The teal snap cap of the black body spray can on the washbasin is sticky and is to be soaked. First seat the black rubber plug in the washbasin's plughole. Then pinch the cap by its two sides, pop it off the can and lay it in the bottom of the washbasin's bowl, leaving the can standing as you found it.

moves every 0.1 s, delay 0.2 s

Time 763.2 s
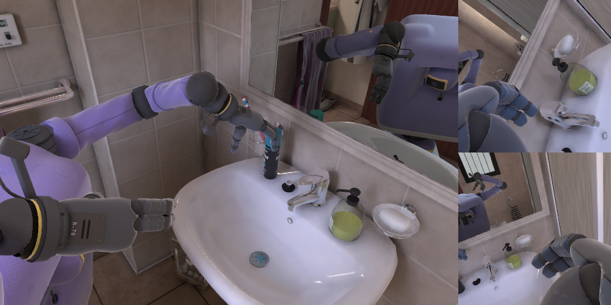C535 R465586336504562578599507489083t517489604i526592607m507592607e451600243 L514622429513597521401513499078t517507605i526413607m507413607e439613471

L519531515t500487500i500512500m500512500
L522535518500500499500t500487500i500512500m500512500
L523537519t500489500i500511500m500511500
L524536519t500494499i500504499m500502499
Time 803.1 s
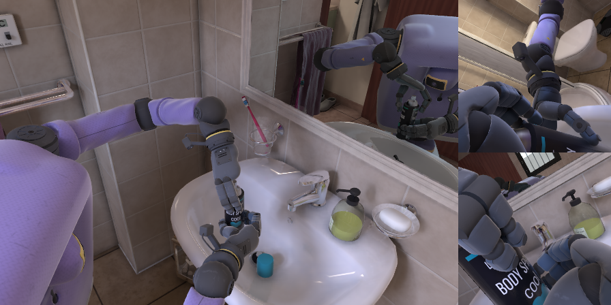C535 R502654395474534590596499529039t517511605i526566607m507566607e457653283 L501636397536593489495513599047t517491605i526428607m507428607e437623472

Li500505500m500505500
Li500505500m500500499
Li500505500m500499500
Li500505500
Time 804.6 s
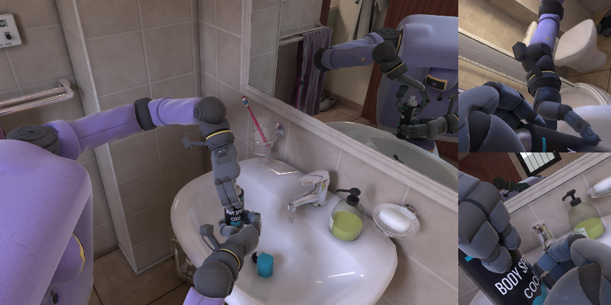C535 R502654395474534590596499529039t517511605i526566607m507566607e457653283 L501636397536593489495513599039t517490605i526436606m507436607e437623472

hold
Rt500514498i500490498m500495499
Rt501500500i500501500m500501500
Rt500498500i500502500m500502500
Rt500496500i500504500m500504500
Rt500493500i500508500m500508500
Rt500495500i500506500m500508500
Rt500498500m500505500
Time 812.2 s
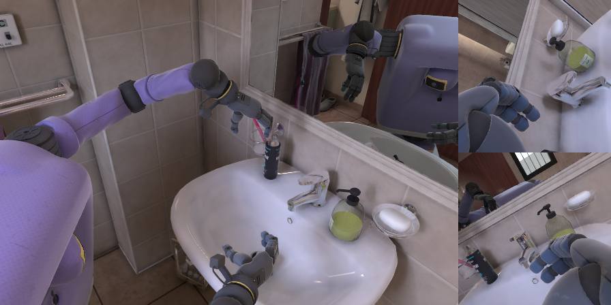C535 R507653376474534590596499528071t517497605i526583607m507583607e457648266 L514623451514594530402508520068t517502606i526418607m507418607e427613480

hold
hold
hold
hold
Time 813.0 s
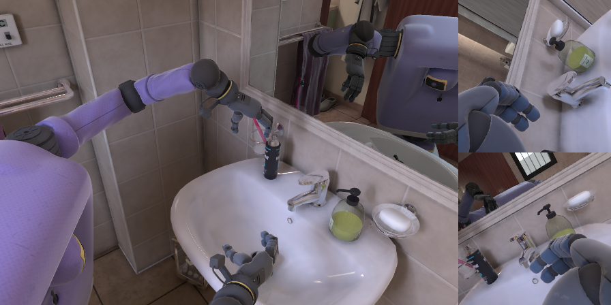C535 R507653376474534590596499528071t517497605i526583607m507583607e457648266 L514623451514594530402508520068t517502606i526418607m507418607e427613480

done
